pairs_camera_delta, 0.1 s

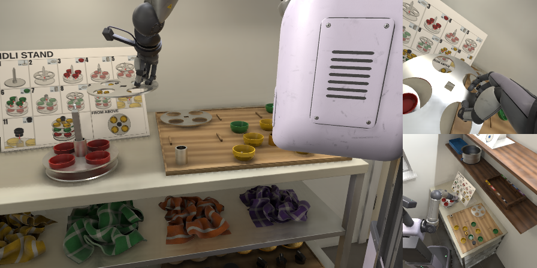R -164 -127 878, -24 91 34, 6 -34 94, 13, tips 13 21 92, 17 55 93, 5 37 54, -7 30 83. Base. Camera 384, 0 -94 -35

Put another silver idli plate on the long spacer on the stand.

position x=-50 y=+11 z=-39 rotation rx=-0.4 ry=-7.5 rz=-1.3 grip=-13 thumb thumb_x=+3 thumb_y=+19 thumb_z=-11 index index_x=+2 index_y=-20 index_z=-13 middle middle_x=+0 middle_y=+0 middle_z=+0 ring ring_x=-1 ring_y=+2 ring_z=+2 | base forward=+0 left=+0 turn_left=+0.0
